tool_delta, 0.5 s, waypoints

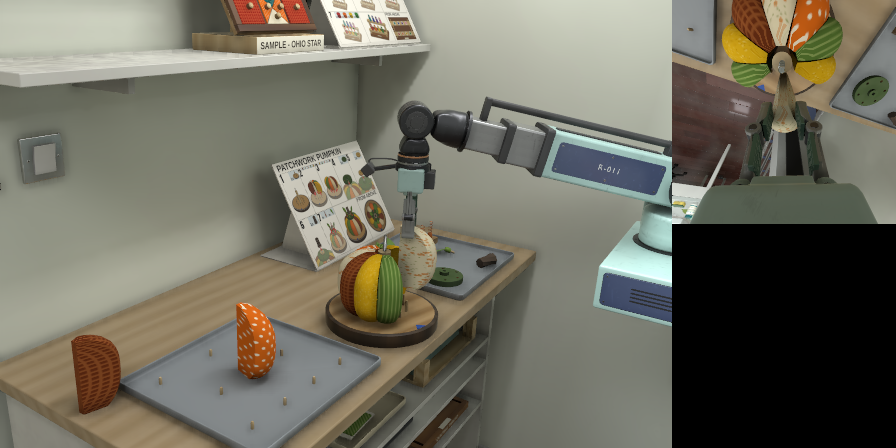R 164 439 1299, 0 100 0, 21 0 98, 30. Base. Camera 661, 1 32 95, 100 -2 0

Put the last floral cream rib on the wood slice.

R510500529500501500471 B500500500
